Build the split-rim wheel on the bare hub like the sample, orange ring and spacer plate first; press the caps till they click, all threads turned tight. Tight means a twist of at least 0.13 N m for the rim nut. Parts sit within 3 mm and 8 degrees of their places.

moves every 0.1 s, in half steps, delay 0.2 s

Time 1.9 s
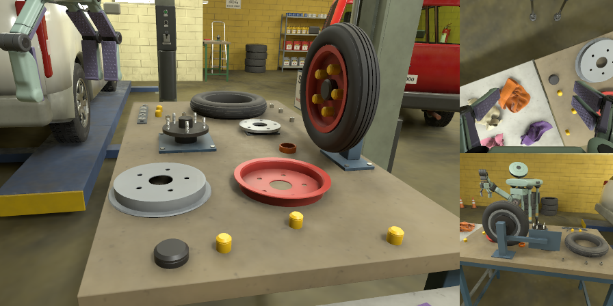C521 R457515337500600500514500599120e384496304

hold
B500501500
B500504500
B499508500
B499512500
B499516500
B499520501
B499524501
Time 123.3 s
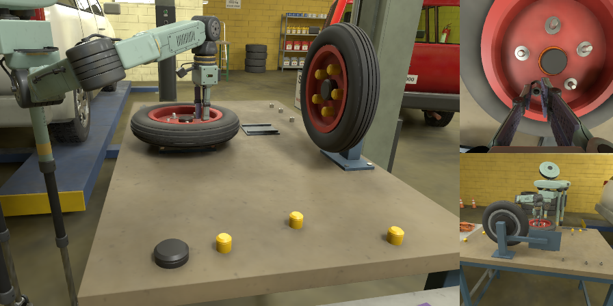C521 R480561497499600500457500590017e430519425

R500500500500500500504
R500500500500524500500
R500500500500566500500
R500500500500596500500
R500500500500606500500
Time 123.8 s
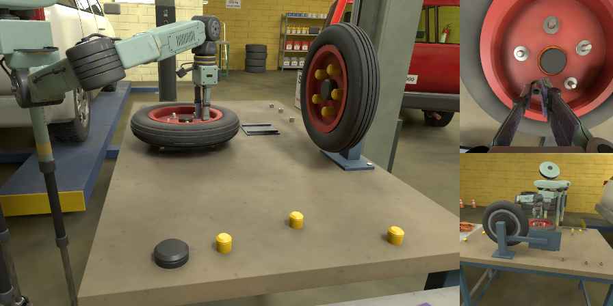C521 R480561497499600500464500593016e430518425

R500500500500606500500
R500500500498606501500e485460506
R500500500498606501500e492482502
R500500500500606500500e498496501
R500500500500608500500e500498500
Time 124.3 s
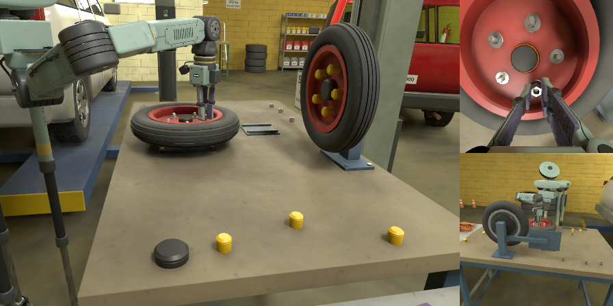C521 R480561497499600500563500577016e427510425

R500500500498608501500e503500503
R501500502498608501500
R501500502500606500500e502504501
R500500500500606500500
R500500500500606500500e502504499
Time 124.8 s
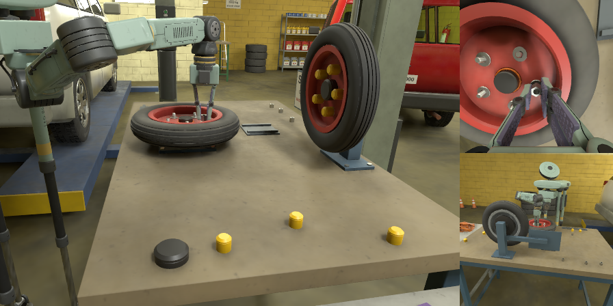C521 R480561497499600500600501497016e426508425

R500500500498604501500e502504499
R501500502498606501500e502502501
R501500502500606500500e500500500
R500500500500608500500e496492501
R500500500500608500500e500500500
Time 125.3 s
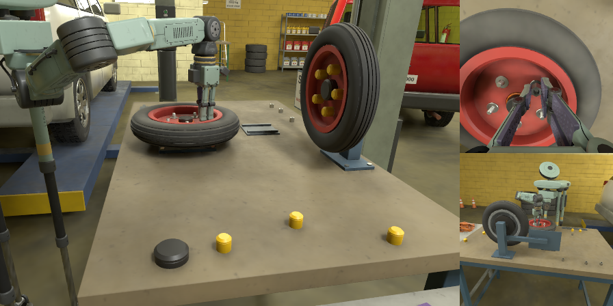C521 R480561497499600500552500415016e426509425

R500500500500608500500e500498500
R500500500498604501500e502502501
R500500500498608501500e501500502
R500500500498608501500e501498502
R500500500498608501500e502500501
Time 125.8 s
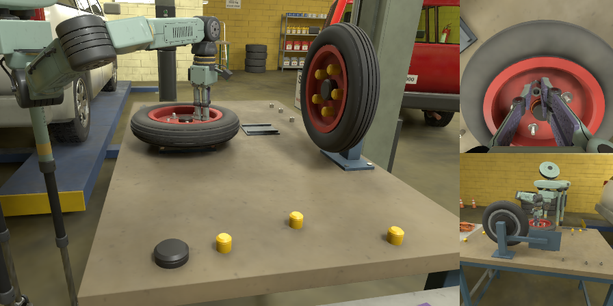C521 R480561497500600500456500410016e426509425

R500500500498606501500e499494502
R500500500500604500500e500502500
R500500500500582500500e502504499
R500500500500540500500
hold
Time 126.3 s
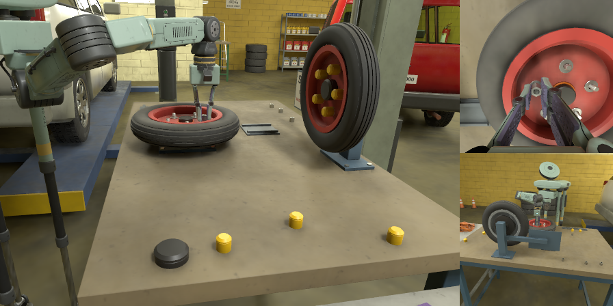C521 R480561497500600500400500490016e426509425

hold
R500500500500500500510
R500500500500500500508
hold
hold
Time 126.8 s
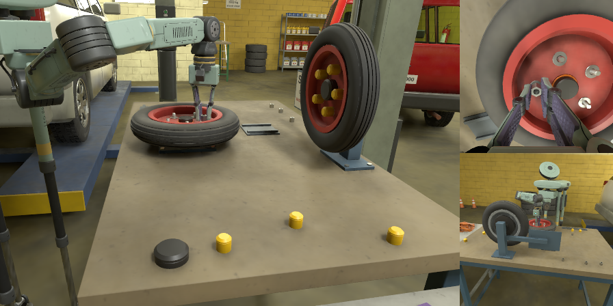C521 R480561497500600500400500508020e426509425

R500500500500492500500
R500500500500454500500
R500500500500416500500
R501500502500398500500
R500500500500392500500e516538500
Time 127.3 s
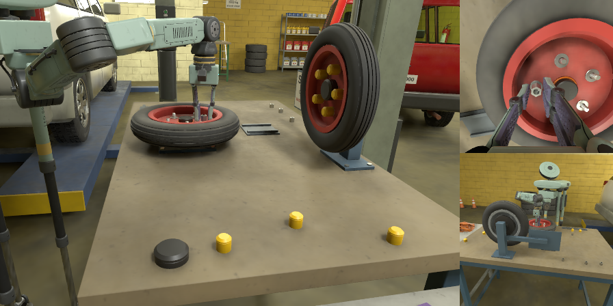C521 R480561497500600500401500485024e427511425

R500500500500396500500
R500500500500392500500
R500500500500392500500e500498500
R500502500500392500500
R500500500500394500500e502508499
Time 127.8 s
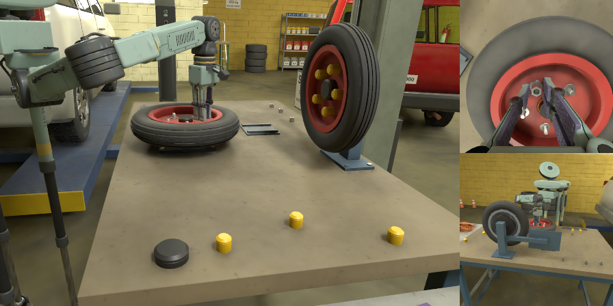C521 R480561497500600500450500413024e430518425

R500500500500394500500e498496501
R500500500500394500500
R498500501502394499500e500498500
R500500500502394501500e498494501
R500498500500392500500
